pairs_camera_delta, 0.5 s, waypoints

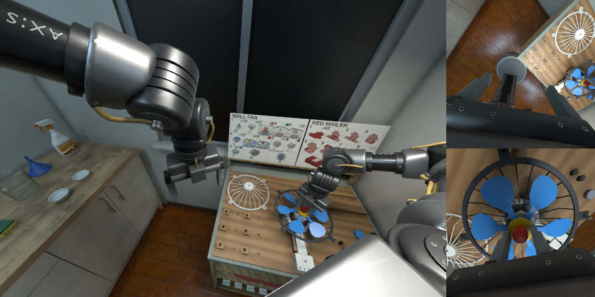R 368 271 669, 0 77 63, 59 51 -63, 40. L -67 106 401, 0 78 63, 93 -23 29, 110. Base. Head -22 39. Camera 1637, 0 -78 -63

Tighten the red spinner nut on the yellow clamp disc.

R: position x=-1 y=+0 z=+0 rotation rx=+0.0 ry=-0.5 rz=-0.4 grip=-40 | L: position x=+0 y=+0 z=+0 | base forward=+0 left=+0 turn_left=-0.1 | head pan=-0.8 tilt=+0.5
